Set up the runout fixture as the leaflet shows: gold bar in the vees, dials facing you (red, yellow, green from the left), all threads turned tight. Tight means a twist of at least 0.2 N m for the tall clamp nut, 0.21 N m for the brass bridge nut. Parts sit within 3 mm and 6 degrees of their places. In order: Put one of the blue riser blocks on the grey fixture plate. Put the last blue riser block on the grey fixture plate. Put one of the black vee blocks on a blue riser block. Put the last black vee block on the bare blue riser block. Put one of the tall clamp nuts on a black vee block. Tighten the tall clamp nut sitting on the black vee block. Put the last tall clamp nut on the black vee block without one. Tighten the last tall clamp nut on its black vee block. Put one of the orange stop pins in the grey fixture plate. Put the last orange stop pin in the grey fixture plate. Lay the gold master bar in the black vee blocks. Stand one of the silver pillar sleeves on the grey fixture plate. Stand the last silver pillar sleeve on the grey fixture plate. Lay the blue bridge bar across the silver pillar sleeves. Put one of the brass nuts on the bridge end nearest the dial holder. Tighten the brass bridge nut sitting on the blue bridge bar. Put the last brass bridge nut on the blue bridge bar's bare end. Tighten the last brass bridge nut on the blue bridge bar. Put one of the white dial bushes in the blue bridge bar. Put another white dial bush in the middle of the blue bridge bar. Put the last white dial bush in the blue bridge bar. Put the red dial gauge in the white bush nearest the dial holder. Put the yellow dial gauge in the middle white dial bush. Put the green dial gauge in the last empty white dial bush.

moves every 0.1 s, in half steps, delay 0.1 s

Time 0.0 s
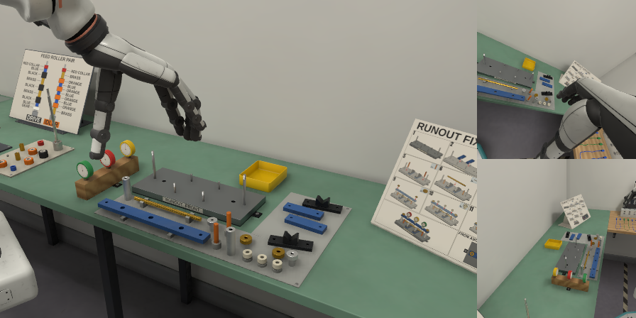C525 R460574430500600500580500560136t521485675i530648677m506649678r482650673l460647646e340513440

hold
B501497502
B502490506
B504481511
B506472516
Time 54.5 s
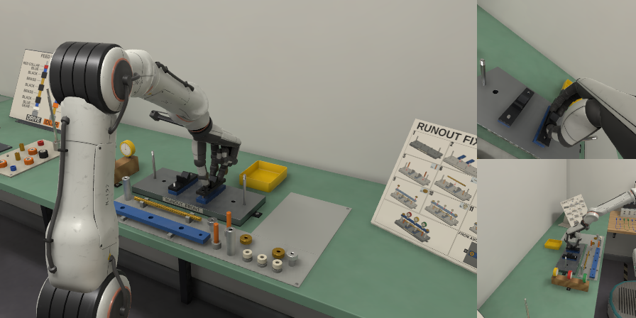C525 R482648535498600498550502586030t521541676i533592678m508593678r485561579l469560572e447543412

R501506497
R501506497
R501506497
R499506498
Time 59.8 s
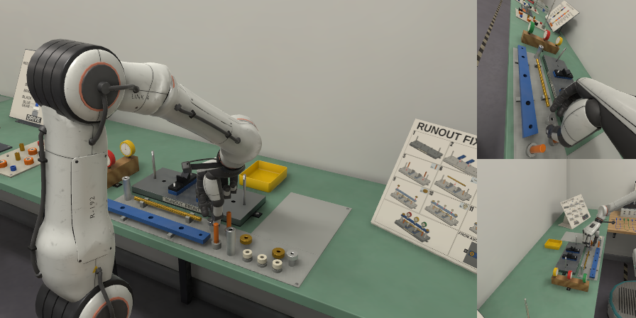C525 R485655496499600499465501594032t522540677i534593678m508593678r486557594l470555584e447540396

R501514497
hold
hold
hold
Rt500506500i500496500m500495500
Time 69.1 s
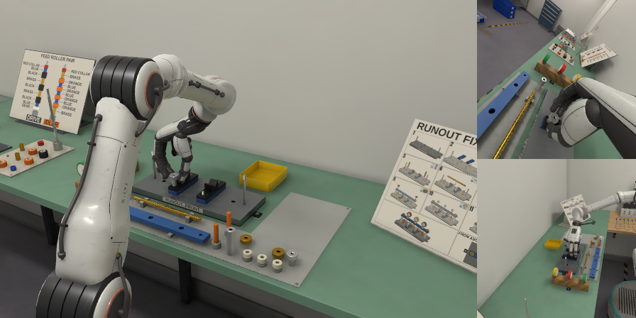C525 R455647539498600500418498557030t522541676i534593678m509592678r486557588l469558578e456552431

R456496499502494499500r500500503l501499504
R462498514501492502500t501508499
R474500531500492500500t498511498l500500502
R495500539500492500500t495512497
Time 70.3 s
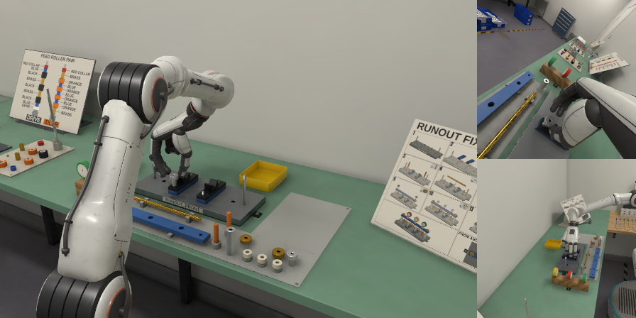C525 R454647541500600500410500544031t514540676i534593678m509592678r486557593l469555584e456555436

R456498493498494501500t509504500
R460498513498492501500t506508499
R471498530500492500500t501512498
R492498538501492502500t496513498
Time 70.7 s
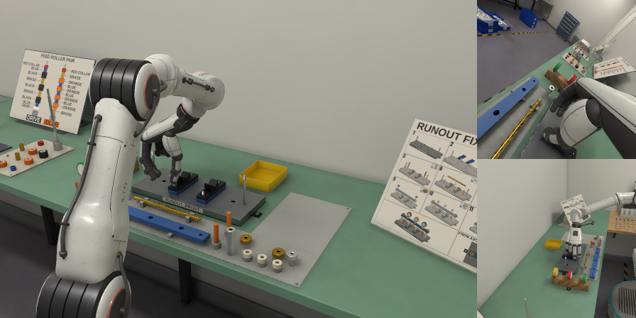C525 R446647539500600499408500539040t528532678i534593678m509592678r486557593l469555584e454554435

R514498538501492502500t491509498
R534496525502492499500t489502499
R543498504502492499500t492496501
R540498481502494499500t495493502
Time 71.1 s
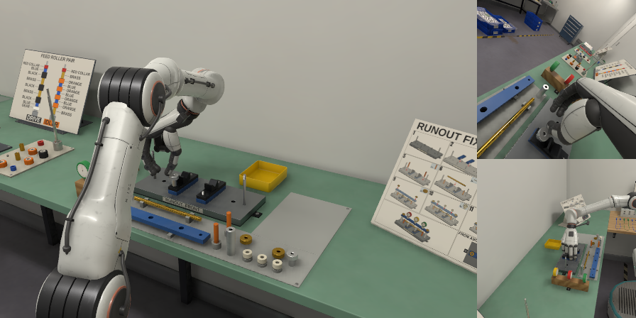C525 R447646546499600499406500534021t523550674i534593678m509592678r486557593l469555584e455560442

R524504464500494500500t499491502
R504502457500494500500t502492502
R484500457498494501500t506494501
R465498474498494501500t508499501
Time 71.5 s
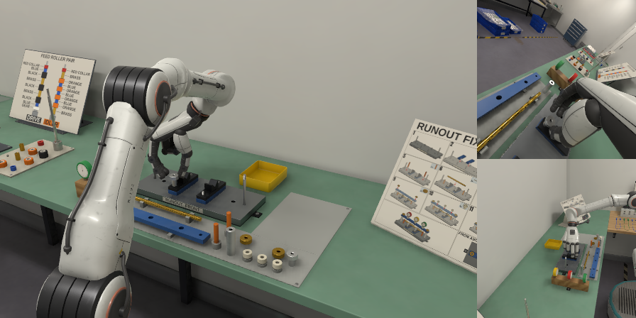C525 R453647540500600500404500530032t513539676i534593678m509592678r486557593l469555584e457558439

R455498491498492501500t508504500
R460498513498492501500t506509499
R471498530500492500500t501513498
R492500538500492500500t495514498
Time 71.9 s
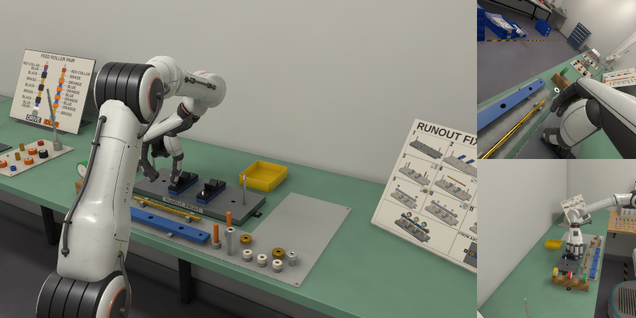C525 R446647537499600499403500525041t528531678i534593678m509592678r486557593l469555584e455557438

R514498538503492501500t491509498
R532494525503492501500t488501500
R543496504502492499500t490495501
R540500481502492499500t494491502
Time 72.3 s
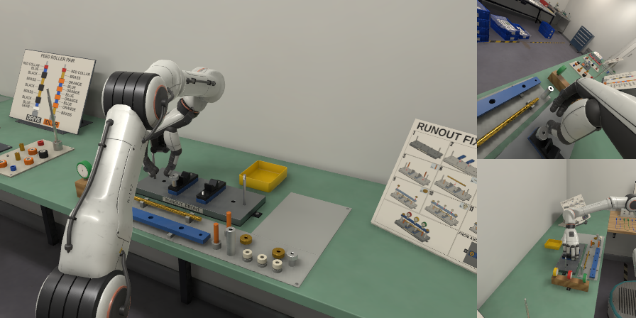C525 R447646545499600499402499520020t524551674i534593678m509592678r486557593l469555584e456563445

R527504462500494500500t497488502
R504504457498494501500t502490502
R485502459498494501500t507494501
R467500473499494498500t509500501
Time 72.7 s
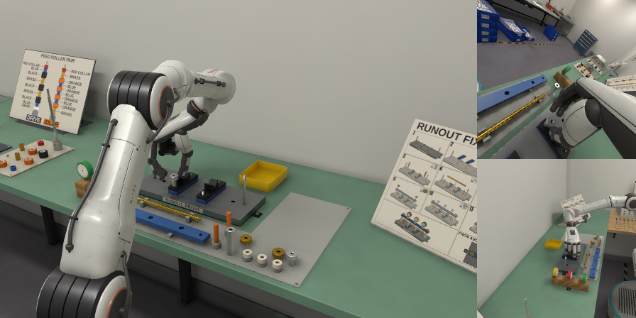C525 R453647539499600500401499514034t513537676i534593678m509592678r486557593l469555584e458561443

R459498489499494498500t508506500
R459498511498492501500t505511499
R469498530499492503500t501514498
R491498541501492502500t494515497
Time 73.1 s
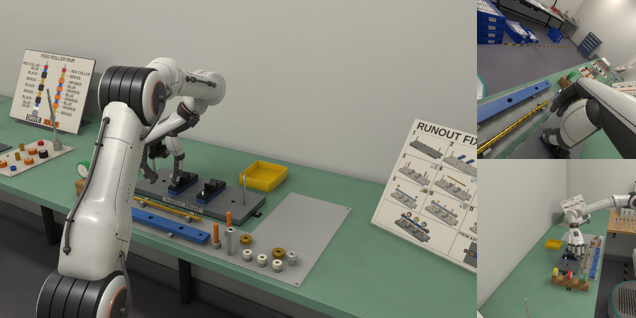C525 R446647536500600499400500510042t529530678i534593678m509592678r486557593l469555584e455559441

R514498538502492499500t491510498
R532494525502490499500t488501500
R543496504500490500500t490494501
R542498482502492499500t490488503
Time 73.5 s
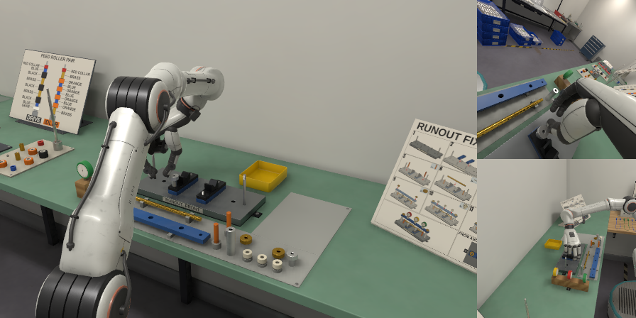C525 R446647543499600499400499504017t526554673i534593678m509592678r486557593l469555584e456566449

R533504466502494499500t495485504
R525510472t501487503
R519510488t506492502
R512506497t505497501
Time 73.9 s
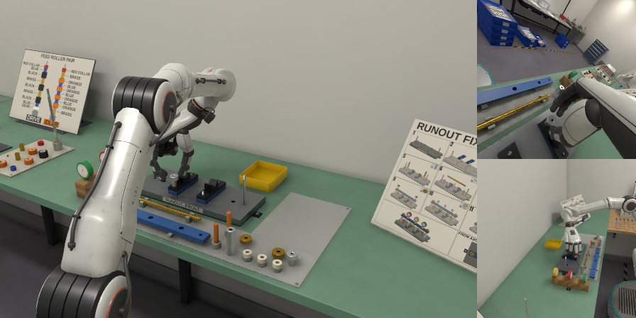C525 R454647539499600500400499500031t514540676i534593678m509592678r486557593l469555584e459565447

R504500498t505502500
hold
Rt502503499r500500501
hold
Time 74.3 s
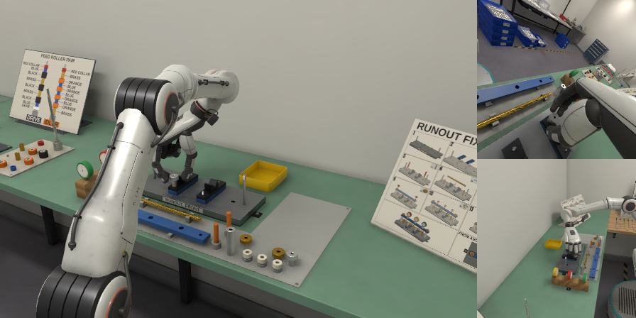C525 R456648539499600500400499500033t521539677i534593678m509592678r486557593l469555584e460566447

Rt500501500l501500500
R491496489
R472492475
R458490472
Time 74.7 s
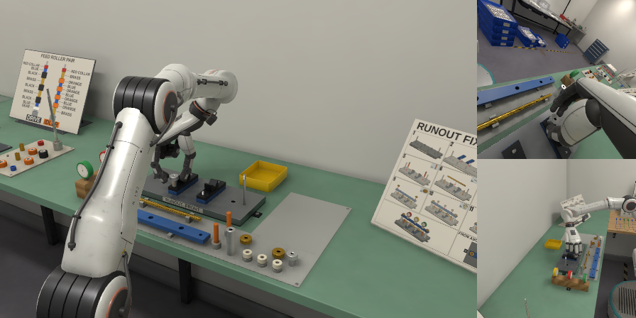C525 R454648538499600500400499500031t521540677i534593678m509592678r486557594l470555584e459565447

R456494484
R458496503498500501500t501508498
R464498524t497512498
R483498538t493512498
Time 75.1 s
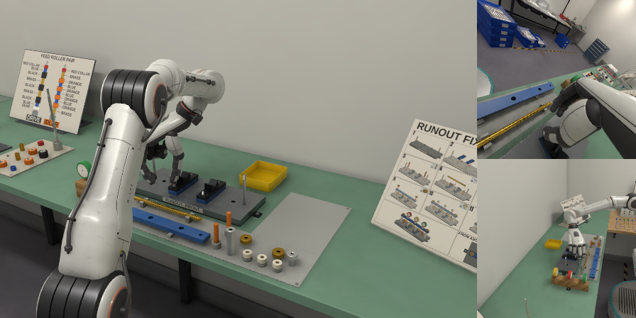C525 R446647536500600498400500501035t529536677i534593678m509592678r486557594l470555584e455561443

R505500542t488509498
R527498532t486500499
R540496513t493496500
R543494493t497495501
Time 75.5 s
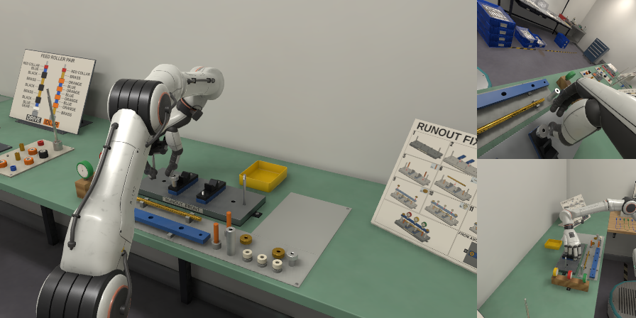C525 R446647543500600498400500500023t520548675i534593678m509592678r486557594l470555584e456567449

R532500473t500495501
R512502462t503495501
R493502457t506496502
R474500465t509500501
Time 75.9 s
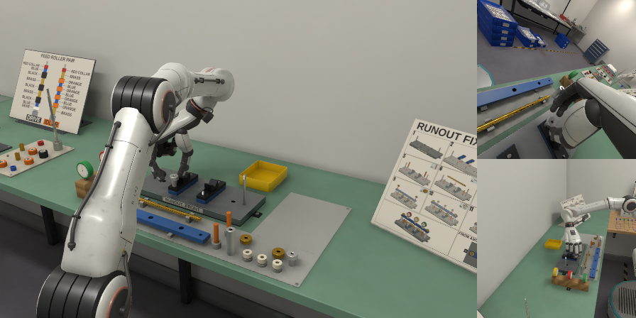C525 R453647538500600499400500500035t513536676i534593678m509592678r486557594l470555584e458565447

R460498482t509506500
R458498503t506510499
R464498524t501513498
R483498538t495512498
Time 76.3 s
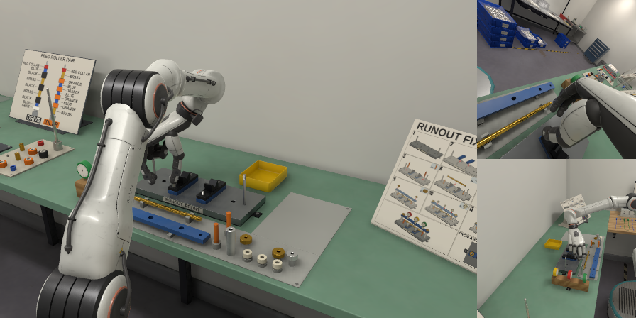C525 R446647536500600499400500501035t529536678i534593678m509592678r486557594l470555584e455561443

R503498542t491509498
R522496536t488502500
R539496514t490495501
R542496491t493491502
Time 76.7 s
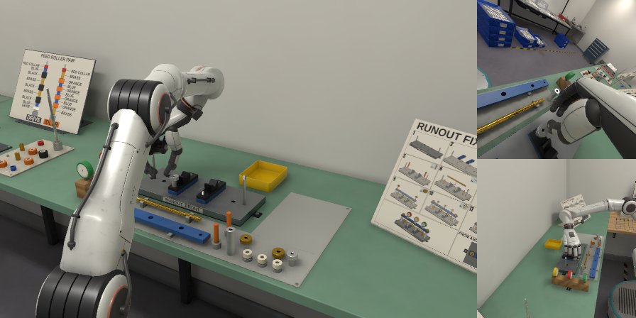C525 R447647543500600498400500500020t523552674i534593678m509592678r486557594l470555584e456567449

R538502473502498499500t496489502
R529508470t501488502
R522510480t505491502
R515506494t506495501
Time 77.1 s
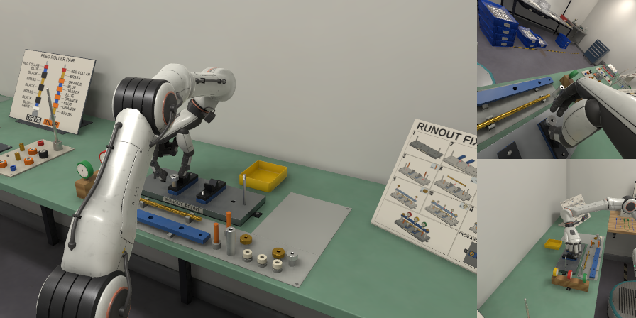C525 R454647540500600499400500499031t514541676i534593678m509592678r486557594l470555584e459566448

R508502499t504500501
Rt503502500
Rt501503500
hold
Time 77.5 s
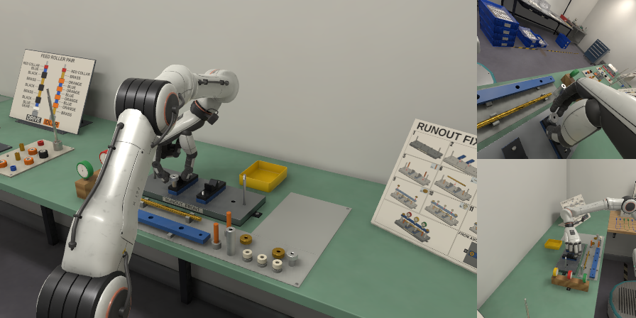C525 R456648539500600499400500499033t521539677i534593678m509592678r486557594l470555584e460566448

R491496489
R473494472
R459492470
R454494483
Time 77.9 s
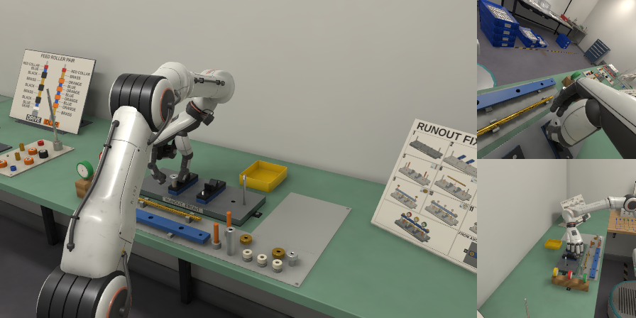C525 R453648537500600499400500499033t521538677i534593678m509592678r486557594l470555584e458563445

R457496505t500506498
R463498526t497509498
R482498540t494508498
R504498544t488508498
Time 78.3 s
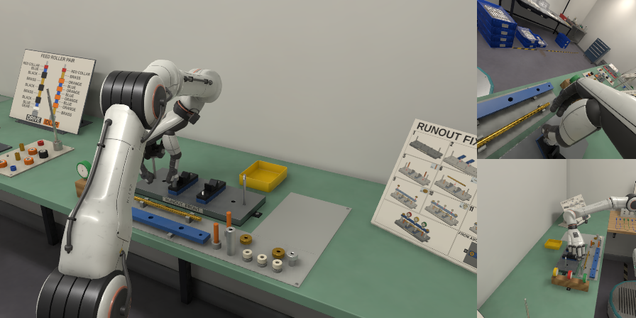C525 R444647537500600498400500501034t534537677i534593678m509592678r486557594l470555584e455562444

R526496537t486503499
R543494514t490497500
R544494492t496495501
R536500472t498493502
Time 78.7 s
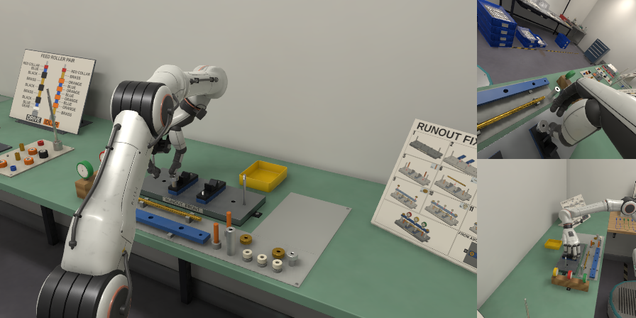C525 R449646544500600499400500499025t517546675i534593678m509592678r486557594l470555584e457568450

R515504459t502494502
R492502456t504497501
R473500466t507501501
R459498485t506505500
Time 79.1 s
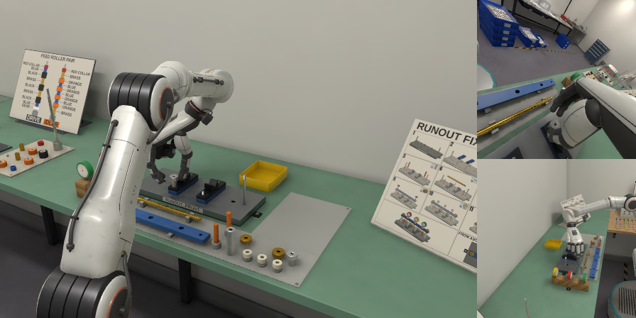C525 R452647536500600500400500499038t517534677i534593678m509592678r486557594l470555584e458563445

R455498506t504509499
R463496526t500512498
R481496538t495511498
R504498544t490511498
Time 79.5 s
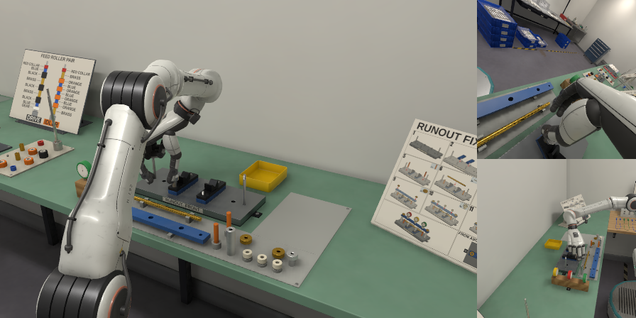C525 R445647536500600498400500500036t532535678i534593678m509592678r486557594l470555584e455562444

R519496540t487511498
R535492526t479509498
R539492510t473504499
R537496491t469497501
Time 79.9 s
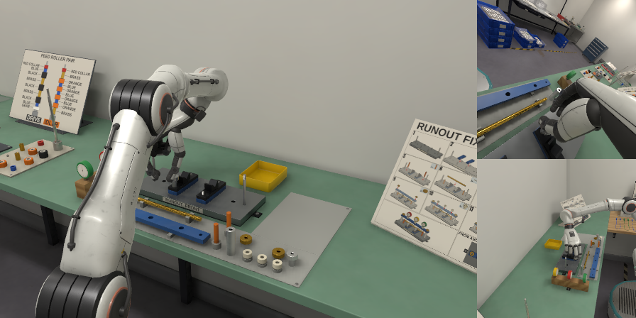C525 R448647541499600497400499502023t548548674i534593678m509592678r486557594l470555584e457567449

R533502486t466491503
R528510495t467486503
R520514507t466483502
Rt466483501
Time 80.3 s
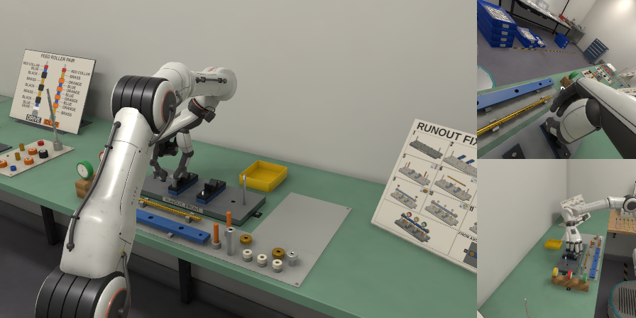C525 R455646538500600499400500501023t522548674i534593678m509592678r486557594l470555584e459564446

R501508502t496494501
Rt508500501
Rt518503502
Rt513503501
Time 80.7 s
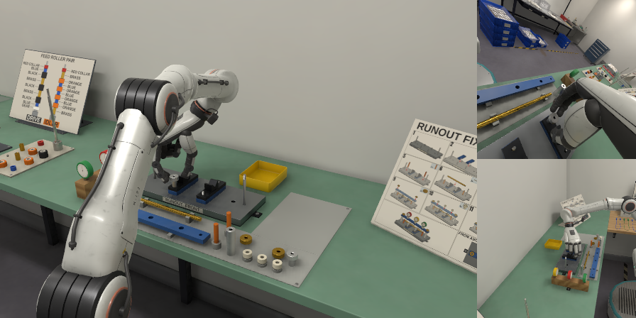C525 R456648539500600499400500499033t510538676i534593678m509592678r486557594l470555584e460566448

R501496497t508502501
R501486497t503501500
R501476497
R499470498t501500500
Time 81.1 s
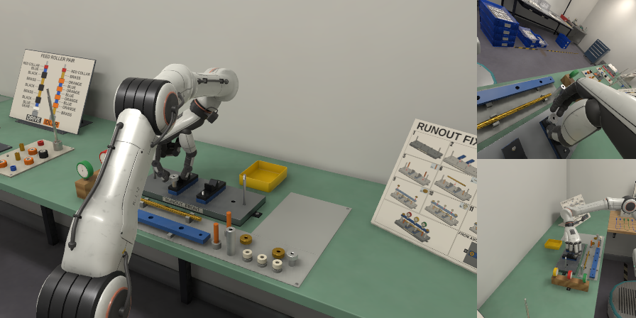C525 R456646539500600499400500499031t521541677i534593678m509592678r486557594l470555584e460566447

R499474498
R499484498
hold
R501510497
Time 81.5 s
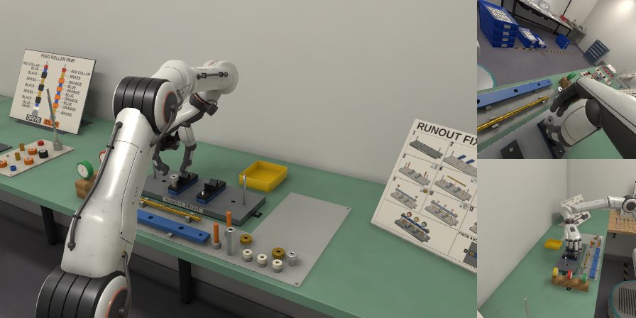C525 R455642539500600499400500499031t521540677i534593678m509592678r486557594l470555584e459565447

R501520497
R501524497
R501518497
R501512497
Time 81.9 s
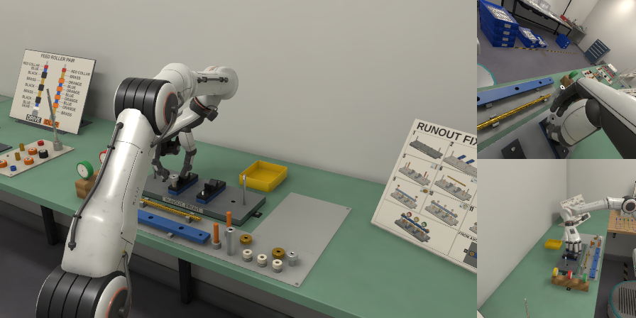C525 R456646539500600499400500499031t521540677i534593678m509592678r486557594l470555584e460566447

R501506497
hold
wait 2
Rt500505500i500496500m500495500
hold
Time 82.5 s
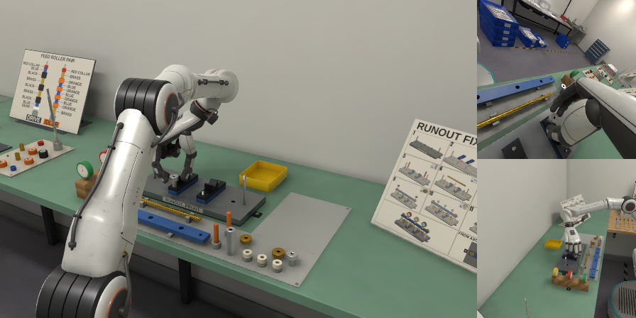C525 R456648539500600499400500499031t521540677i534593678m509592678r486557594l470555584e460566448

Rt500505500i500495500m500495500
Rt500504500i500495500m500495500
Rt500504500i500499500m500495500
Rt500506498i499497499m500497499r500500499
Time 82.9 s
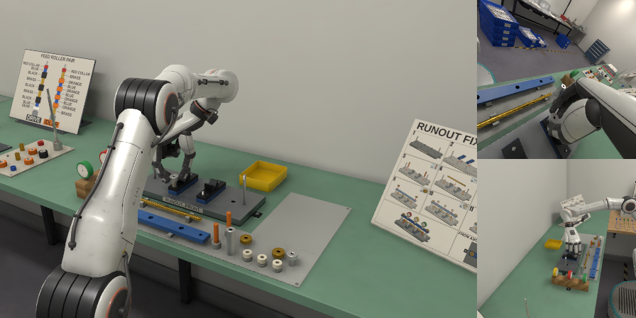C525 R455648539500600499400500499020t521546677i534588678m509586678r486557594l470555584e460566448

Rt502519494i498491497m499492496r500500496l500501497
Rt503531488i497484495m499486493l501500496
R501498497500508500500m499486493r500500496l501501496
R501498497500520500500t503531488i498483494m499485493r500500496l501501496
R499496498502528499500r500500496
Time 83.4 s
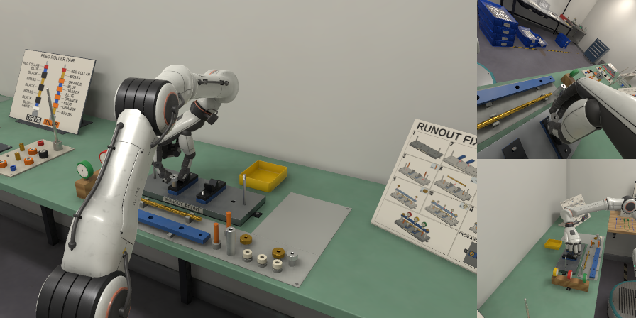C525 R456648539500600499400500502016t521549676i533587678m509585678r486557590l470556581e460565447

R499496498503530501500t504533487i497482494m499484493r500501496l500501497
R500496496503530501500t505534487r500501496l500501497
R500496496502530499500t505534486r500501496l500501497
R498496496502530499500t506534486i496482493r499501496l500501497
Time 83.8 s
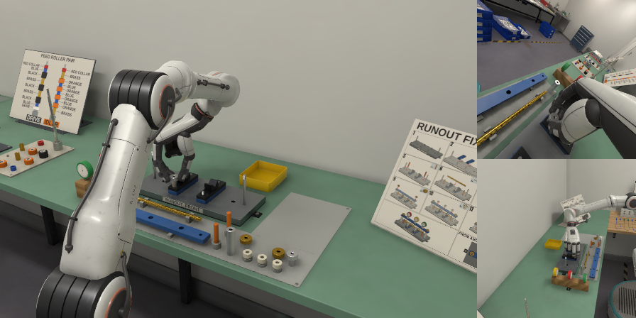C525 R456648539499600499403500524014t520549676i535586678m507583677r486558585l470558576e459560441

R498498496502530499500
R498498496502530499500r499502498l500501498
R499496498502530499500
R499496498503532501500
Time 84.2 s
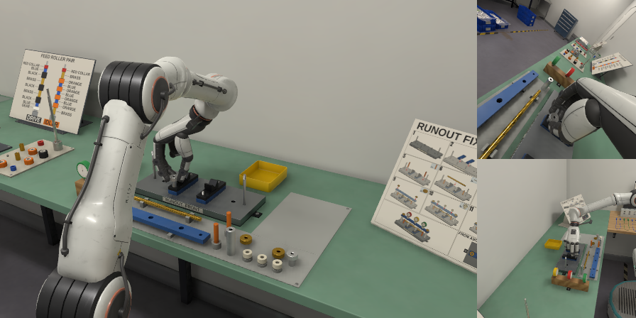C525 R456648539500600499411500545014t519549676i535586678m507583677r486559581l469559573e457555435

R499496498503530501500m501486494r500502499
R499496498502530499500
R497496497502530499500
R497496497502524499500t504518494i498491497m500493497
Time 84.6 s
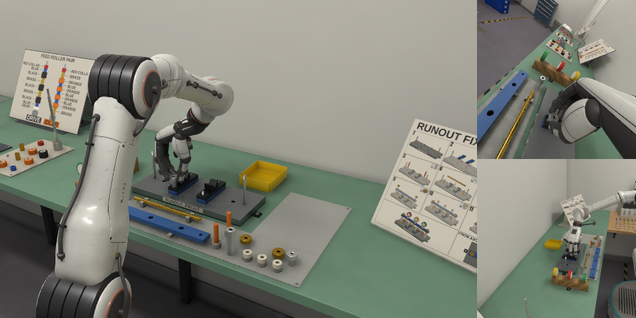C525 R456648539499600499422500562014t519549676i535586678m508583677r486561580l469559572e455551429

Rt501500500i500501500m499499500r500499500
R499498498t501499500m499500500
Rt501499500i500502500m499501500
Ri500502500m500502500
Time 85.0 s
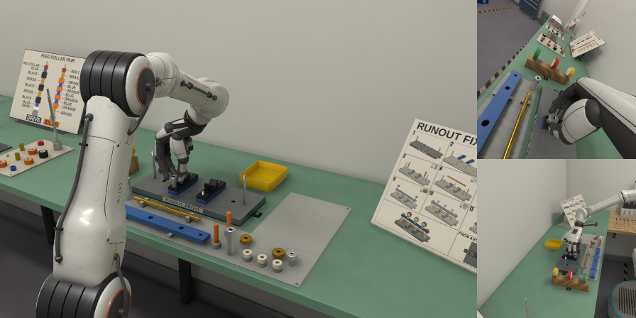C525 R455648539499600500431500572018t518546676i535587678m508584677r486560580l469559572e453549426

Rt502499500i500503500m500504500
Rt502494500i499506500m500508500r500500504l501498505
Rt503494500i499504500m501510501r500498505l500498504
Rt502496500m501509501r500496506l501496505
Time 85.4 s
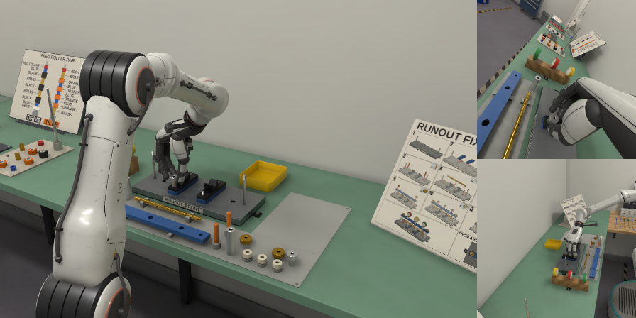C525 R455648539499600500431500572027t520542676i534592678m508589677r486560583l469558575e453549426

Rt501499500m501504501r500498507l501498506
R501496497500492500500m500499500r500499506
R501496497500478500500r500501505l500501504
R502498499500468500500m500498500r500500503l500500503
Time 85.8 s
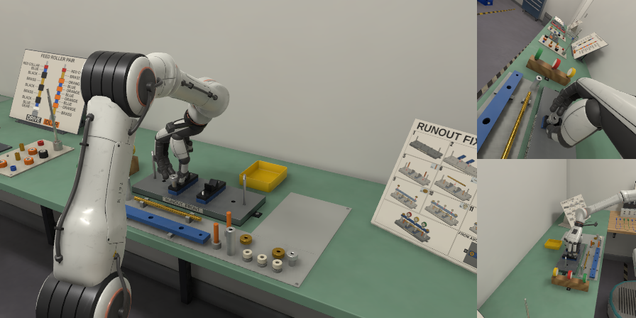C525 R456648539500600500427500569032t521540676i534593678m509594678r486557591l470555582e454549426

R500500500498466501500r500500502
R501498497498466501500
R501498497500466500500r500500501
R501498497500464500500
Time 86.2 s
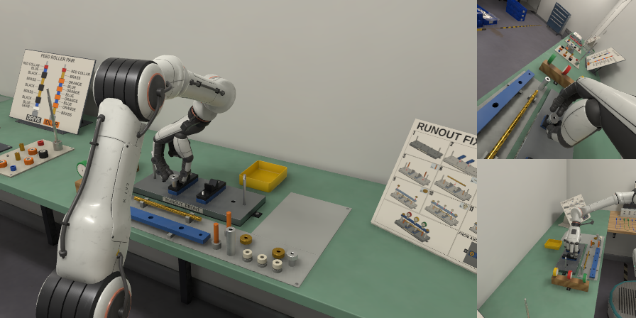C525 R456648539500600500412500547032t521540676i534593678m509593678r486557593l469555584e456553433

R500500500498464501500
R500500500498466501500
R500498500498466501500
R501498497498464501500
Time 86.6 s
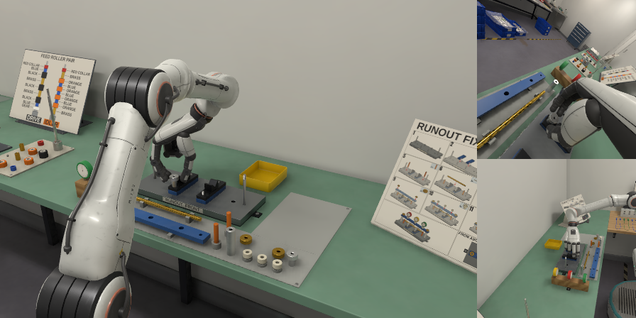C525 R456648539500600500403500522032t521540676i534593678m509593678r486557594l469555584e458559440

R501498497498466501500
R500498500498474501500
hold
R499500498
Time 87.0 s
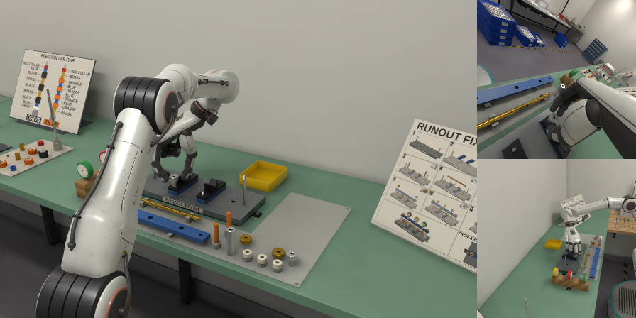C525 R456648539499600500400499500032t521540676i534593678m509593678r486557594l469555584e460565447

R500498496500500500500
R501498497t500504500i500496500m500495500
hold
Rt500504500i500496500m500495500
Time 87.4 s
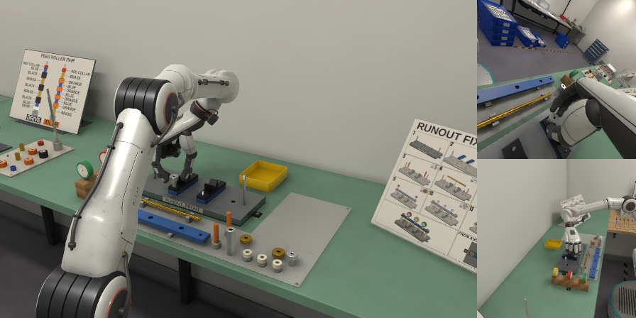C525 R456648539499600500400499500027t521542676i534591678m509590678r486557594l469555584e460565447

Rt500503500i500496500m500495500
Rt500503500i499495500m500495500
Rt500503500i499500500m500500499
R501498497t500504499i499497499m500497499
Rt501518495i498490497m499490496r500501497l501501498
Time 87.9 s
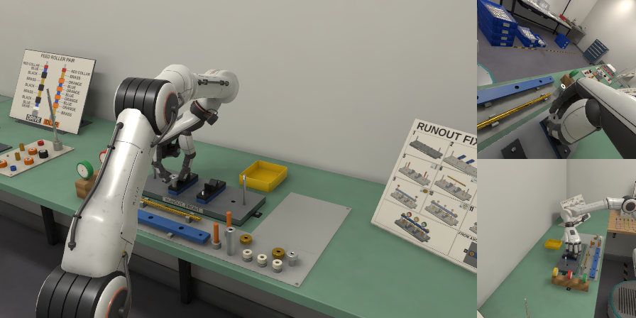C525 R455648539499600499400499500020t522545676i534587678m509586678r486557594l469555584e460566447

Rt503530489i498483494m499484493r500500496l501501496
Rt504534487i497482494m499483492r500500496
R501498497500506500500t504534486i497481493m499483492r500500496l501501496
R501496497500518500500r500500496l501501497
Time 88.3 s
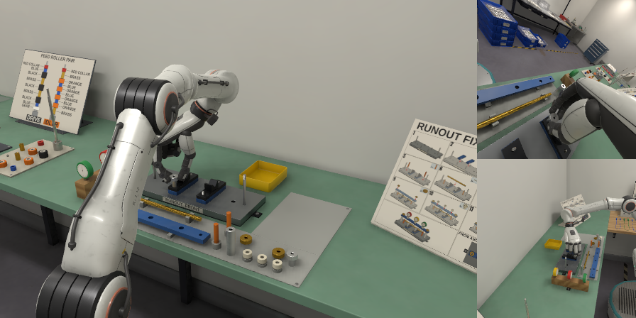C525 R455648539499600499400499501016t522548676i534586678m508584677r486557589l470556580e460566447

R501496497500528500500r500501496l501501497
R500496496500530500500m500485493r500501496l500501497
R500496496502530499500
R500496496502532499500r499501496l500501497
